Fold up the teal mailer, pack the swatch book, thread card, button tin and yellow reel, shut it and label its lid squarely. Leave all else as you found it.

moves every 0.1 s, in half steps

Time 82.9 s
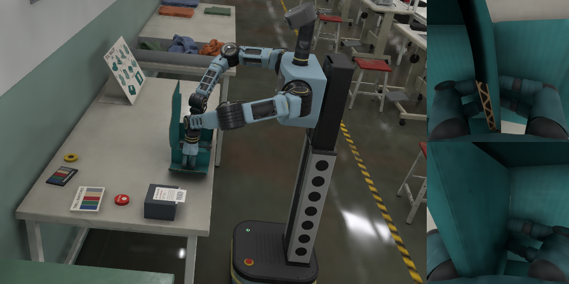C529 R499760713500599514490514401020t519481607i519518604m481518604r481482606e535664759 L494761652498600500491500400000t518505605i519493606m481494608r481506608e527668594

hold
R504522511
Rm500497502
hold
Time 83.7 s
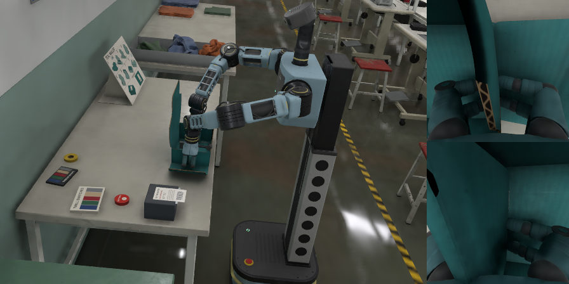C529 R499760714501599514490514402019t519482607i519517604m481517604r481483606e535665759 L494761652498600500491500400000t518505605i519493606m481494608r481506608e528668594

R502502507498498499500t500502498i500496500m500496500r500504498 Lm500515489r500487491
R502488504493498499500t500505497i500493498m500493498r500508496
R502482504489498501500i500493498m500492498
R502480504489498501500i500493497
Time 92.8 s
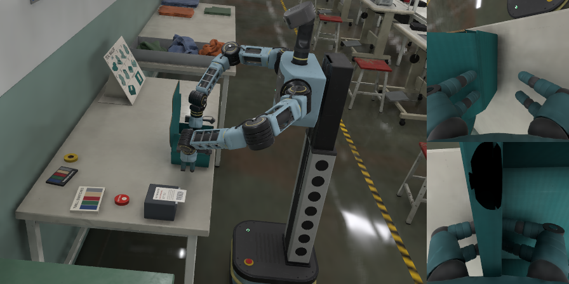C529 R499760714500600503492503400004t519489606i519509605m481509605r481489606e538664765 L494742639505577564494564423062t519538620i519460621m481462620r481538620e549668565

L505482592493500502500t500499500i500502500m500501500r500499500
L506482578486498501500t500496500i500506500m500506499r500495499
L507488565480498502500t500493499i500509499m500510498r500490498
L505500551475500503500t500489497i500514497m500516496r500484496
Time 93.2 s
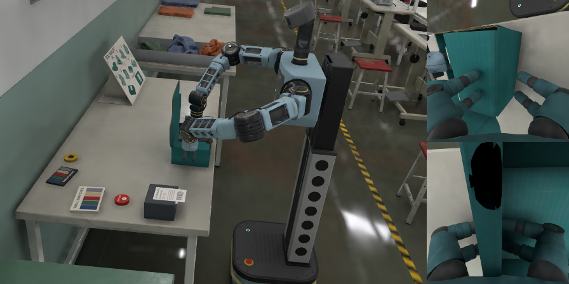C529 R499760714500600504492504400004t519489606i519509605m481509605r481489606e538665765 L495739652505580560494560420055t519536620i519466620m481465620r481536620e541664571

L502510538469500503500t500491496i500513495m500515495r500485495
L503520525461500504500t500489495i500516493m500517492r500483492
L503526515453500503500t500492494i500511493m500512492r500487492
L501530511448500504500t500497498i500503498m500503498r500493497
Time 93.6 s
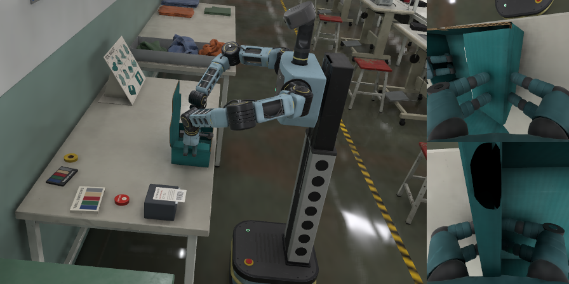C529 R499760714500600504492504400004t519489606i519509605m481509605r481489606e538665765 L495742657503592540494540409026t519524615i519482614m481483613r481522614e534659580

L502534510445502504500t500501500i500497501m500496501r500498500
L502538507444502506500t500502502i500497502m500497502r500501502
L500542503448502504500t500498499i500500502m500501502r500499500
L501538498463500504500t500505500i500507495m500505496r500504500
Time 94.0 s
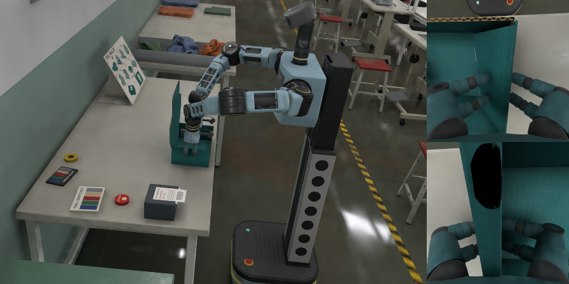C529 R499760714500600504492504400004t519489606i519509605m481509605r481489606e538665765 L495748657501600508493508401028t519525615i519481614m481482613r481524614e527654595

L501532496482500500500t500502498i500511492m500509493r500498497
L502528494t500496497i500514488m500513490r500490494
L502524491t500489494i500516486m500515487r500483490
L500520487494500501500t500489494i500514488m500513489r500483490
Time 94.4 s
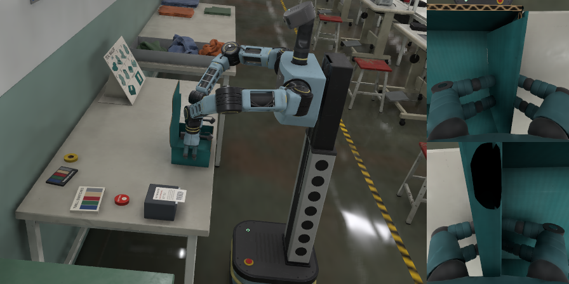C529 R499760714500600504492504400004t519489606i519509605m481509605r481489606e538664765 L495752656500600500493500400016t519523612i519491607m481490606r481522610e525656599

L500520487492500501500i500512491m500511491r500486493
L500520484487500500500t500499501i500507495m500506496r500494499
L500522484487502500500t500504504i500504498m500504498r500499503
L500522484r500500503e495506519
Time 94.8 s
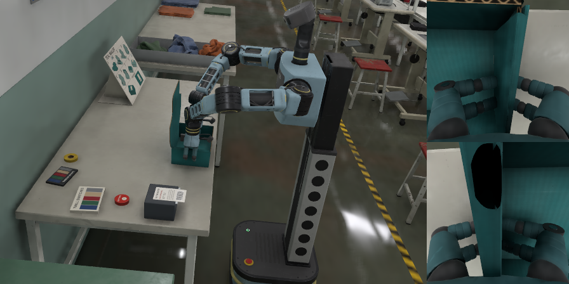C529 R499760714500600504492504400004t519489606i519509605m481509605r481489606e537665764 L495754655499600494493494400010t519520611i519494604m481494603r481518608e525656602

L500522487498500499500t500501500i500504498m500503499r500496499
L500520490506500499500t500494496i500507497m500506497r500491495
L500518490511500499500t500495497i500505498m500504498r500493496
L502516491514500499500r500494497
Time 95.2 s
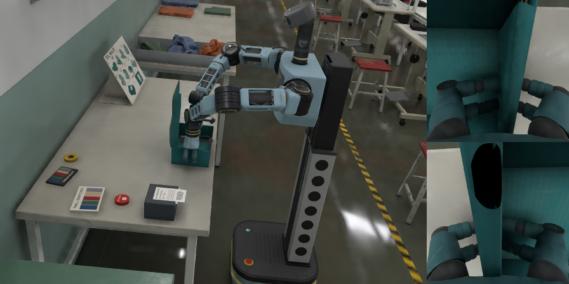C529 R499760714500600504492504400004t519489606i519509605m481509605r481489606e537665764 L495756654499600493493493400006t519519610i519497601m481496601r481516608e524657603

L501514493517500498500t500498499i500504499m500504499r500493496
L502514491517502498500r500493497
L500514490515502497500
hold
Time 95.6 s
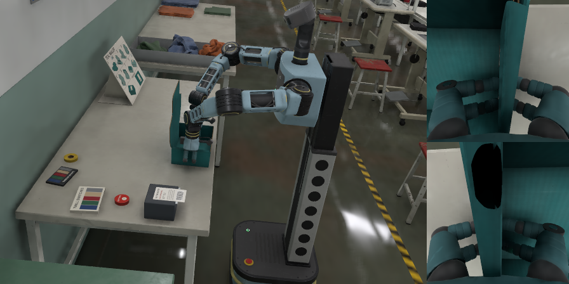C529 R499760714500600504492504400004t519489606i519509605m481509605r481489606e537665764 L495757655499600503493503400005t519517609i519496600m481496601r481516607e525658599

Lt500499500
hold
hold
L500522490501502498500i500504500m500503499r500494498
L500528490498502499500t500500501i500503501m500503500r500495499
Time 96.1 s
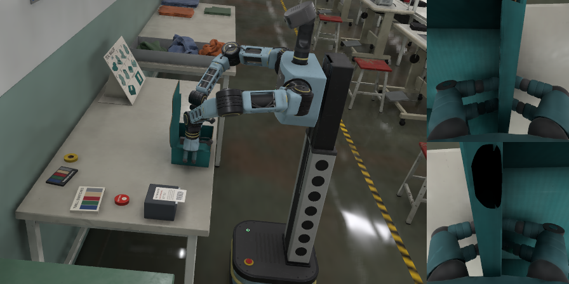C529 R499760714500600504492504400004t519489606i519509605m481509605r481489606e537665764 L495757655500600504493504400005t519517609i519496600m481496601r481516607e526658598

L500534490r500496499
L500536490t500501500m500502501r500496500
L500530490t500501500
Ri500493495 L502530488i500503500m500502501r500496500
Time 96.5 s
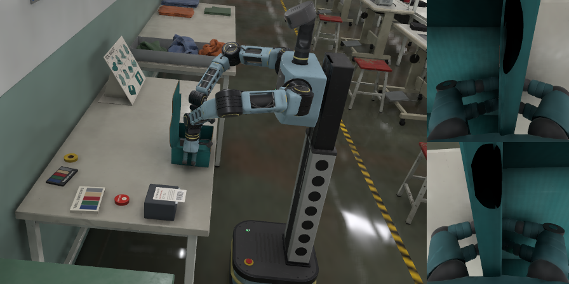C529 R499760714500600504492504400004t519489606i519509605m481509605r481489606e537665764 L495759655499600502493502400006t519518610i519496601m481496601r481516607e525659599

L502530488
L502530488
Lr500496500
Li500502500
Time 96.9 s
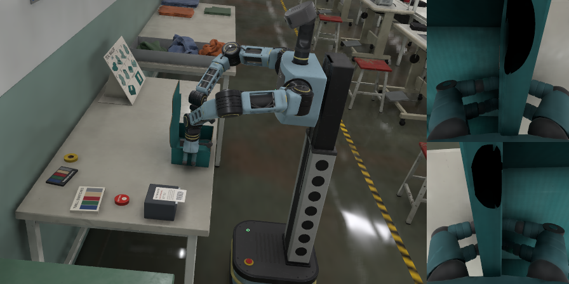C529 R499760714500600504492504400004t519489606i519509605m481509605r481489606e537665764 L495760655499600502493502400007t519519610i519496601m481496602r481517608e525660600

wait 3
R503506503t500502499i500496498m500496498r500505497 L502516491i500500501m500500501r500497499
R502502504t500499500i500499500m500499500r500499500 L502506494t500502500i500493505m500493504r500501500
Rt500498500i500502500m500502500r500498500 L501504496t500503499i500485507m500485506r500504501
Rt500496500i500504500m500504500r500496500 Lt500503499i500483506m500483506r500506501
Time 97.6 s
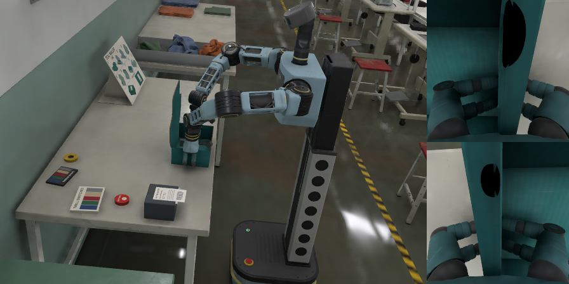C529 R499759714500600504492504400007t519487607i519510606m481510606r481488607e537664764 L495759655500600502492502400014t519520610i519490605m481490605r481518608e525659600

Rt500491500i500510501m500510501r500491500 L503504497i500487504
R502498501t500497501i500504502m500504502r500497501 L504498495t500503500i500491502m500491502r500505501
R502470501t500490503i500512504m500512504r500489503 L502470494t500513509i500483510m500483510r500515510
R503432500t500481514i500523517m500523517r500478516 L502432494t500521519i500473522m500473522r500526522
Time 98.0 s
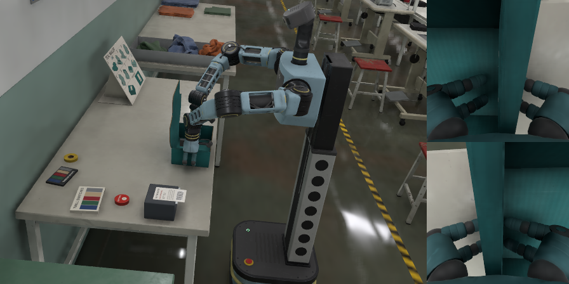C529 R499758715501600505492505400021t519481608i519518608m481518607r481482608e538664765 L495758654500600502492502400034t519525611i519475611m481475611r481525611e525659599

R503390503t500472522i500530523m500530523r500471523 L502390494503502500500t500534520i500464520m500464520r500535520
R509366508t500461519i500540519m500540519r500460519e519428531 L507366495501506498500t500530513i500470513m500470513r500530513
R518358522t500470510i500528511m500528511r500472511 L511364493500518500500
R529364537 L514376489500532500500t500510500i500489500m500490500r500511500
